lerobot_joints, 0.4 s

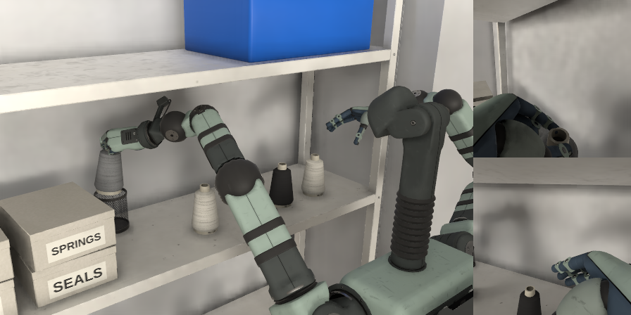R joints 149 69 92 101 69 -29 -19, 429 -235 228, 16 75 -64, 97 -1 23, 81, tips 13 -10 103, 18 89 104, 3 90 105, -11 90 102. L joints 142 6 34 47 62 -5 38, 704 288 221, 82 -6 -56, -18 -97 -15, 6, tips 13 -30 104, 13 -59 105, 5 -37 53, -9 -36 47. Torso joints 769. Camera -401 748 599, 75 -57 -33, -60 -80 0
{"right_j1.pos": 148.7, "right_j2.pos": 69.3, "right_j3.pos": 92.3, "right_j4.pos": 100.6, "right_j5.pos": 68.5, "right_j6.pos": -29.2, "right_j7.pos": -18.6, "right_grip.pos": 100, "right_thumb_x.pos": 12.5, "right_thumb_y.pos": -10.3, "right_thumb_z.pos": 103.3, "right_index_x.pos": 17.8, "right_index_y.pos": 89.0, "right_index_z.pos": 104.3, "right_middle_x.pos": 3.3, "right_middle_y.pos": 89.6, "right_middle_z.pos": 105.3, "right_ring_x.pos": -10.6, "right_ring_y.pos": 89.9, "right_ring_z.pos": 102.2, "left_j1.pos": 141.9, "left_j2.pos": 6.0, "left_j3.pos": 33.7, "left_j4.pos": 47.2, "left_j5.pos": 62.2, "left_j6.pos": -5.2, "left_j7.pos": 38.0, "left_grip.pos": 7, "left_thumb_x.pos": 12.9, "left_thumb_y.pos": -29.9, "left_thumb_z.pos": 104.1, "left_index_x.pos": 12.8, "left_index_y.pos": -59.1, "left_index_z.pos": 105.0, "left_middle_x.pos": 5.2, "left_middle_y.pos": -37.5, "left_middle_z.pos": 52.7, "left_ring_x.pos": -8.7, "left_ring_y.pos": -35.8, "left_ring_z.pos": 47.2, "t1.pos": 769.4}

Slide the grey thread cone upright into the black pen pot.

{"right_j1.pos": 148.7, "right_j2.pos": 69.3, "right_j3.pos": 92.3, "right_j4.pos": 100.7, "right_j5.pos": 68.5, "right_j6.pos": -29.2, "right_j7.pos": -18.6, "right_grip.pos": 100, "right_thumb_x.pos": 12.5, "right_thumb_y.pos": -10.3, "right_thumb_z.pos": 103.3, "right_index_x.pos": 17.8, "right_index_y.pos": 89.0, "right_index_z.pos": 104.3, "right_middle_x.pos": 3.3, "right_middle_y.pos": 89.6, "right_middle_z.pos": 105.3, "right_ring_x.pos": -10.6, "right_ring_y.pos": 89.9, "right_ring_z.pos": 102.2, "left_j1.pos": 142.5, "left_j2.pos": 6.7, "left_j3.pos": 34.4, "left_j4.pos": 50.2, "left_j5.pos": 62.5, "left_j6.pos": -3.5, "left_j7.pos": 39.6, "left_grip.pos": 0, "left_thumb_x.pos": 13.8, "left_thumb_y.pos": -38.4, "left_thumb_z.pos": 101.4, "left_index_x.pos": 13.8, "left_index_y.pos": -51.1, "left_index_z.pos": 103.4, "left_middle_x.pos": 5.2, "left_middle_y.pos": -37.5, "left_middle_z.pos": 52.7, "left_ring_x.pos": -8.6, "left_ring_y.pos": -35.8, "left_ring_z.pos": 47.2, "t1.pos": 769.5}
